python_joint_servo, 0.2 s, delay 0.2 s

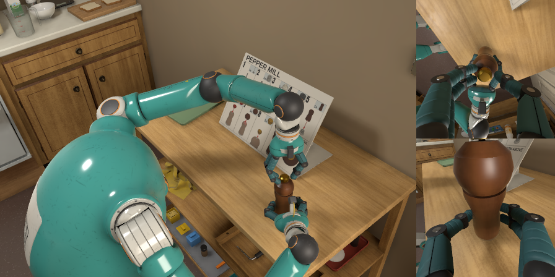R joints 40 38 12 117 93 -78 48, 486 -146 58, 26 89 -37, 96 -27 1, 41, tips 0 -29 145, 12 28 146, -12 31 146. L joints 134 17 -67 61 99 -102 -118, 490 -141 169, -1 -2 -100, 97 -23 0, 30, tips 0 24 146, 12 -22 146, -12 -23 147. Torso joints 349. Base. Camera 92 -820 960, 21 74 -64, 94 -33 -8
right.servo_j([0.700, 0.662, 0.213, 2.037, 1.621, -1.370, 0.840])
right.gripper.move(0.041)
right.move_thumb(0.000, -0.029, 0.145)
right.move_index(0.012, 0.028, 0.146)
right.move_middle(-0.012, 0.031, 0.146)
left.servo_j([2.346, 0.298, -1.172, 1.073, 1.732, -1.774, -2.054])
left.gripper.move(0.030)
left.move_thumb(0.000, 0.024, 0.146)
left.move_index(0.012, -0.022, 0.146)
left.move_middle(-0.012, -0.023, 0.147)
torso.move(0.349)
base.move(0.000, 0.000, 0.000)

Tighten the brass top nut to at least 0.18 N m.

right.servo_j([0.695, 0.660, 0.207, 2.029, 1.616, -1.375, 0.835])
right.gripper.move(0.027)
right.move_thumb(0.000, 0.006, 0.130)
right.move_index(0.012, 0.002, 0.137)
right.move_middle(-0.012, -0.001, 0.135)
left.servo_j([2.369, 0.311, -1.217, 1.075, 1.773, -1.750, -1.101])
left.move_index(0.012, -0.023, 0.146)
left.move_middle(-0.012, -0.023, 0.146)
